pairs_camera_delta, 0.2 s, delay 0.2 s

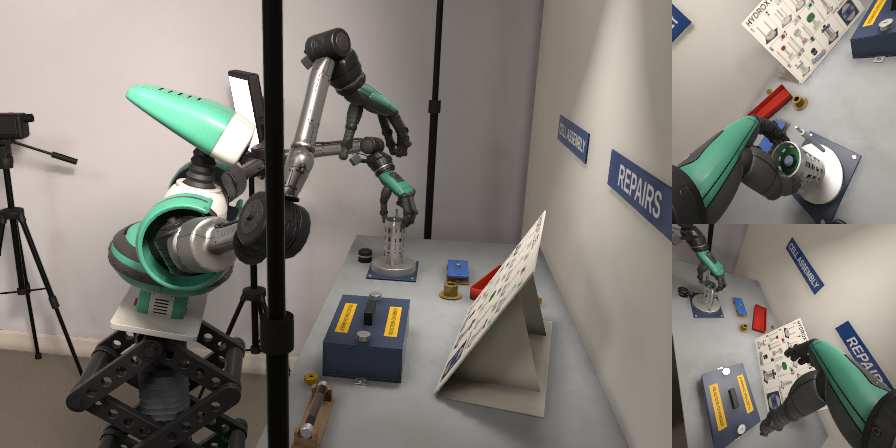R 66 -139 1232, -1 96 27, 86 -13 49, 96, tips 15 -12 123, 21 106 124, 4 106 125, -13 107 122, -28 104 102. L 166 -9 1779, -4 96 27, -77 -20 60, 50, tips 15 -13 124, 24 -77 125, 6 -78 125, -10 -42 56, -22 -42 51. Base. Camera 629, 1 -96 -28

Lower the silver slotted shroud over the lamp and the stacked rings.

R: position x=+0 y=+0 z=+0 | L: position x=+0 y=+2 z=+1 rotation rx=+0.0 ry=+0.0 rz=-0.1 grip=-15 thumb thumb_x=+0 thumb_y=-5 thumb_z=+0 index index_x=+0 index_y=+2 index_z=+0 middle middle_x=+0 middle_y=+3 middle_z=+0 ring ring_x=+0 ring_y=+0 ring_z=+0 little little_x=+1 little_y=+1 little_z=+1 | base forward=+0 left=+0 turn_left=+0.0
